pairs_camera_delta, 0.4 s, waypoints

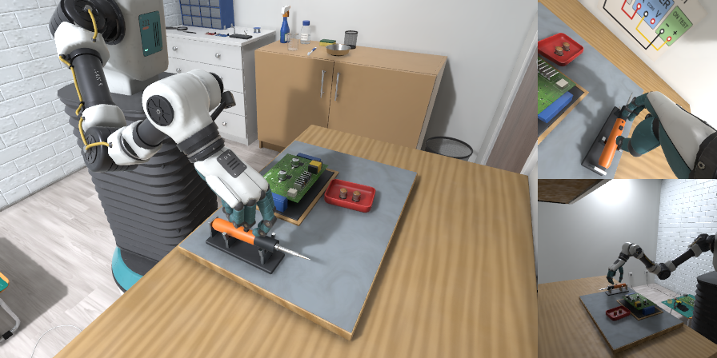R -39 72 557, -2 81 59, 88 29 -38, 37, tips 15 21 124, 23 73 125, 6 73 125, -10 40 66, -21 39 60. Base. Camera 475, -1 -82 -58

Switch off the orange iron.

position x=+1 y=+10 z=+7 rotation rx=+0.0 ry=-0.5 rz=-0.3 grip=-1 thumb thumb_x=+0 thumb_y=+0 thumb_z=+0 index index_x=+0 index_y=+1 index_z=+0 middle middle_x=-1 middle_y=+1 middle_z=+0 ring ring_x=+0 ring_y=+0 ring_z=+0 little little_x=+0 little_y=+0 little_z=+0 | base forward=+0 left=+0 turn_left=+0.0
